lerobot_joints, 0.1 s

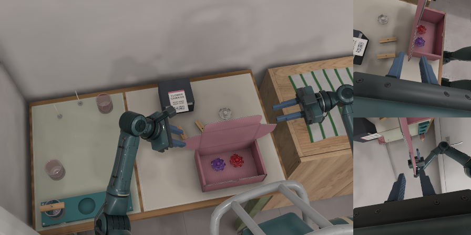R joints 39 42 -19 72 122 -91 103, 512 -233 252, 1 97 -22, -100 1 -1, 30. L joints 42 19 -23 89 72 -98 -52, 508 80 196, 0 -67 -75, -100 1 0, 34. Torso joints 461. Base. Camera -2 217 1353, 45 -11 -89, -19 -98 2
{"right_j1.pos": 39.4, "right_j2.pos": 41.5, "right_j3.pos": -19.4, "right_j4.pos": 71.5, "right_j5.pos": 122.4, "right_j6.pos": -91.0, "right_j7.pos": 102.6, "right_grip.pos": 27, "left_j1.pos": 42.4, "left_j2.pos": 18.7, "left_j3.pos": -22.9, "left_j4.pos": 89.2, "left_j5.pos": 71.9, "left_j6.pos": -98.4, "left_j7.pos": -51.7, "left_grip.pos": 31, "t1.pos": 460.8, "forward.pos": 0.0, "left.pos": 0.0, "turn_left.pos": 0.0}

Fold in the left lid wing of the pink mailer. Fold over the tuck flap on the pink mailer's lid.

{"right_j1.pos": 39.4, "right_j2.pos": 41.5, "right_j3.pos": -19.4, "right_j4.pos": 71.5, "right_j5.pos": 122.4, "right_j6.pos": -91.0, "right_j7.pos": 102.6, "right_grip.pos": 27, "left_j1.pos": 42.4, "left_j2.pos": 18.7, "left_j3.pos": -22.9, "left_j4.pos": 89.1, "left_j5.pos": 71.9, "left_j6.pos": -98.4, "left_j7.pos": -51.9, "left_grip.pos": 28, "t1.pos": 460.8, "forward.pos": 0.0, "left.pos": 0.0, "turn_left.pos": 0.0}
